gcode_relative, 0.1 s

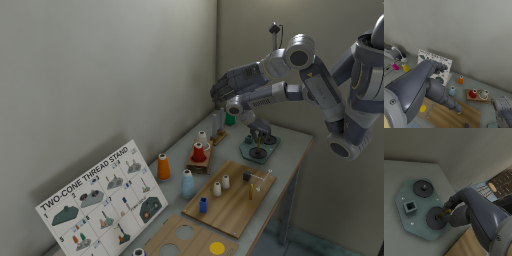R 473 -214 75, 2 -10 -100, -79 -61 5, 1, tips 14 37 124, 23 52 125, 6 54 125, -10 43 56, -22 42 51. L 453 119 452, 44 -41 -80, -73 -69 -4, 96, tips 15 12 123, 21 -106 124, 4 -106 125, -13 -107 122, -28 -104 102. Base. Camera 78 919 865, 47 -71 -53, -84 -54 -2

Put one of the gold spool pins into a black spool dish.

T1 G91 G1 X-0.9 Y-0.8 Z0.1 A-0.2 B-0.1 C-0.5 S0.0
T2 G91 G1 X-0.3 Y-0.3 Z0.1
